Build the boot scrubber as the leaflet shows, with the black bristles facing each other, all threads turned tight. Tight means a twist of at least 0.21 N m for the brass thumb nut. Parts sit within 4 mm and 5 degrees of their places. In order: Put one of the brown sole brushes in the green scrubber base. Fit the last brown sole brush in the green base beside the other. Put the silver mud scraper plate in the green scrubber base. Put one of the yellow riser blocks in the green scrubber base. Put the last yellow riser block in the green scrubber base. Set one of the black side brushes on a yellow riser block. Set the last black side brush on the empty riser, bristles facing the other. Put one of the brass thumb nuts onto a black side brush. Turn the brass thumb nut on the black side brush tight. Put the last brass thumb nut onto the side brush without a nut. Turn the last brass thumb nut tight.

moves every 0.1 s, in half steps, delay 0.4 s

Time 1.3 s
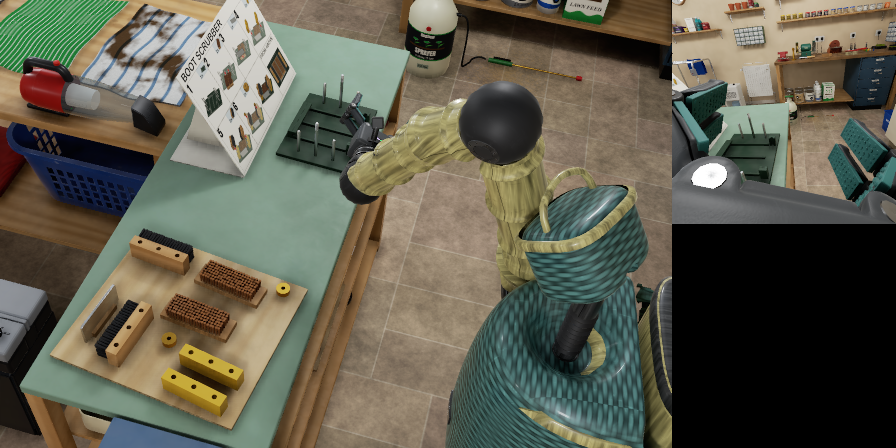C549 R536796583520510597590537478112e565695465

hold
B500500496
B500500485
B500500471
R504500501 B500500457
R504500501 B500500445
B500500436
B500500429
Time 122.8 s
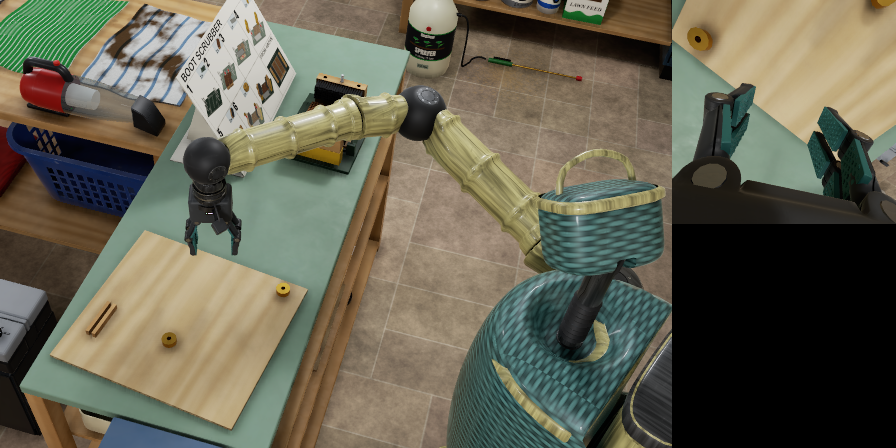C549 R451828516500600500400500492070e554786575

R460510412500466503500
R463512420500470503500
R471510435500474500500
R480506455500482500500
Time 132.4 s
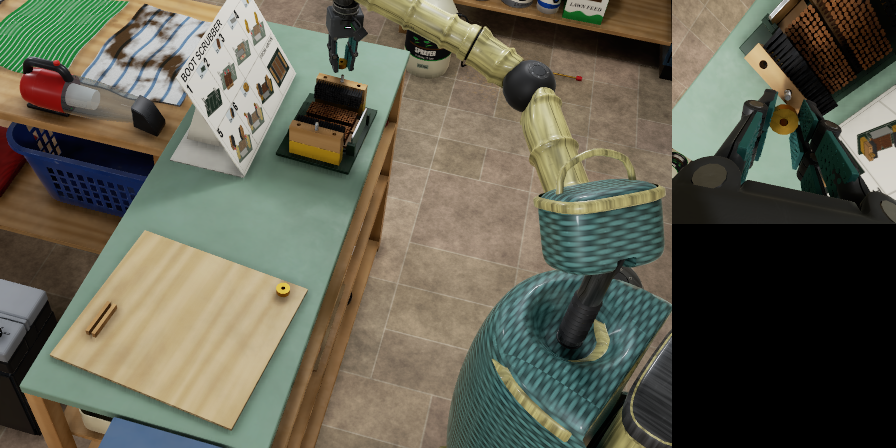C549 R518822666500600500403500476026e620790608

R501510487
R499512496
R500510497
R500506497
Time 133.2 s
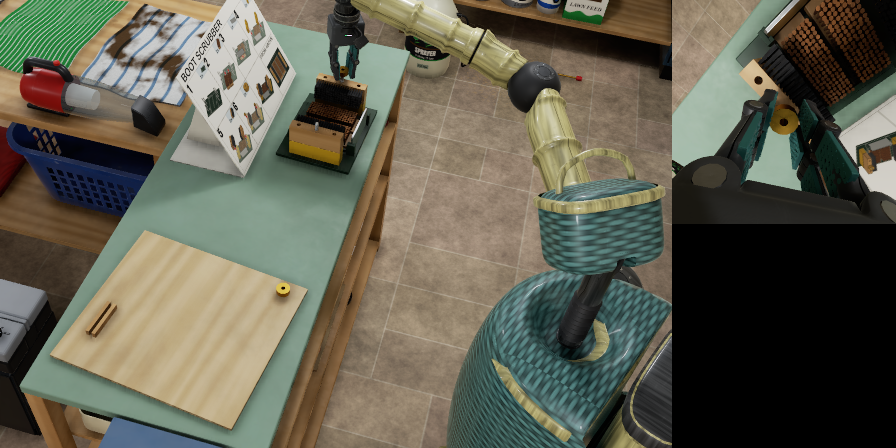C549 R519826662501600499403500476026e623792608

R500504497
R500512497
R499512499
R499508499500504500500
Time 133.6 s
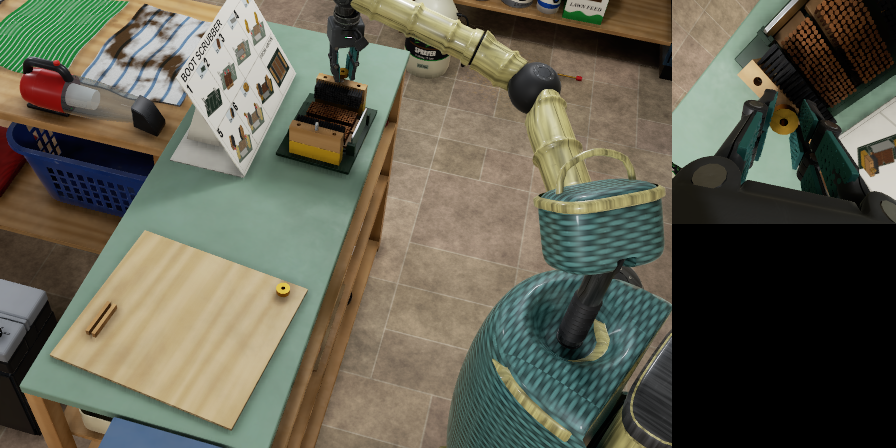C549 R519827662501600499403500476026e624792609

R500504497500530500500
R500502497500560500500
R500502497500584500500
R497502497500596500500e501502499
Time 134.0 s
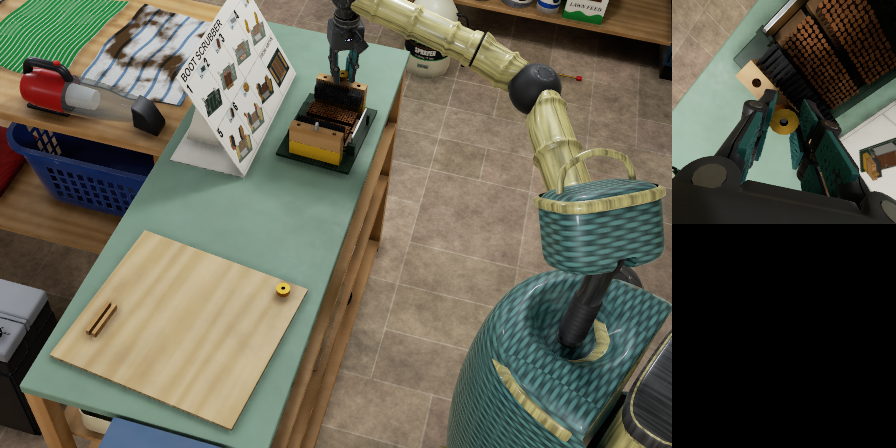C549 R519829662500600499403500476026e624793609

R497502497500602500500
R497502497500604500500
R499502499500606500500
R499502499500604500500e500500500
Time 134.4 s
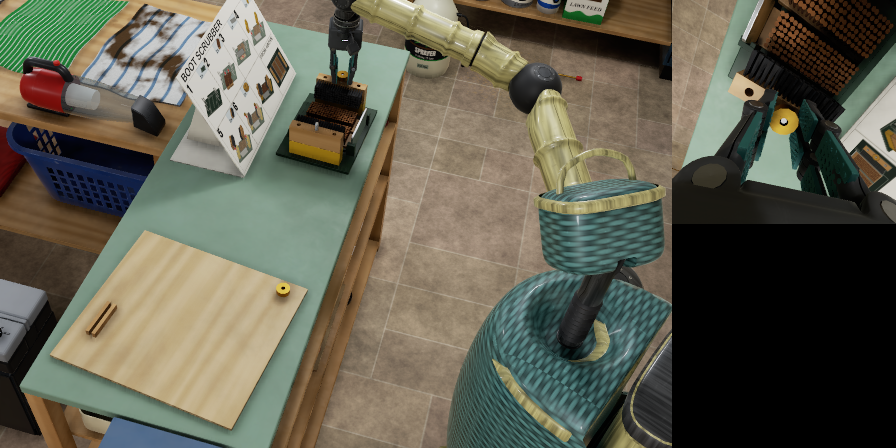C549 R519829662500600500401500514026e624793609

R499502499500604500500
R499502499500602500500
R499502499500602500500
R499502499500604500500e503502500
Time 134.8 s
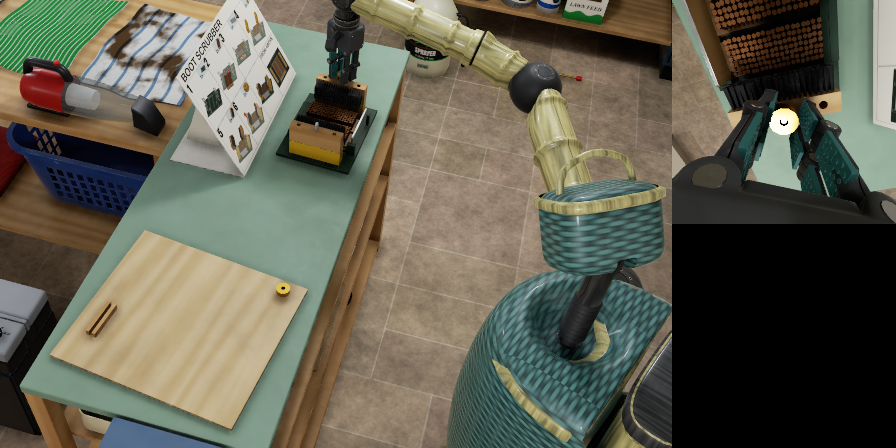C549 R519829662500600499447501585026e624792608

R499502499501604499500
R499502499501604499500
R499502499500604500500
R499502499500604500500e500498500
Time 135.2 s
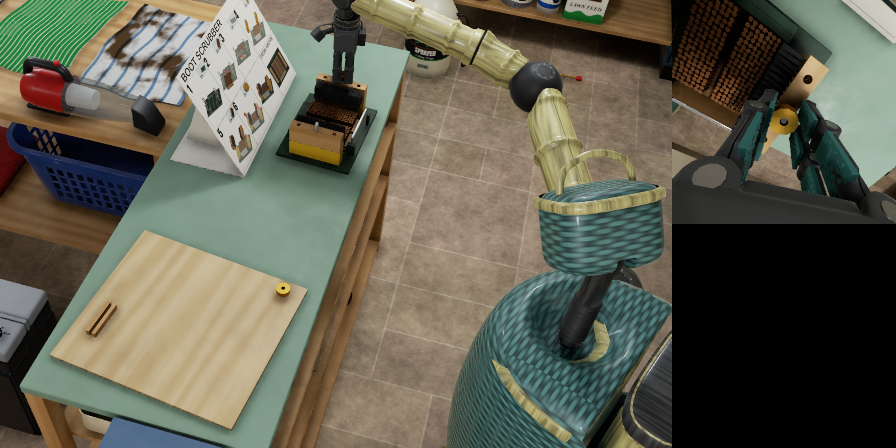C549 R519829662500600499521501598026e624791608

R499502499501604499500
R499500499501602499500
R499500499501602499500e500502500
R499500499501604499500
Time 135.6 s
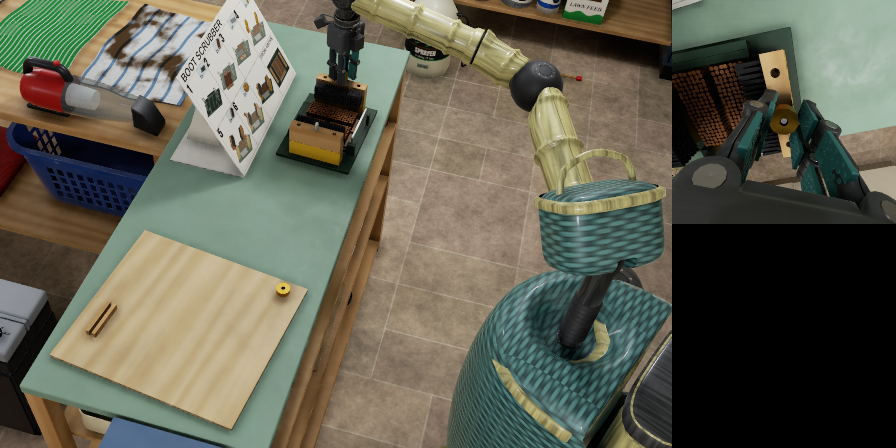C549 R519829662500600499578501563026e624790608

R499500499500602500500
R500500497500602500500
R500500497500604500500
R500500497500604500500
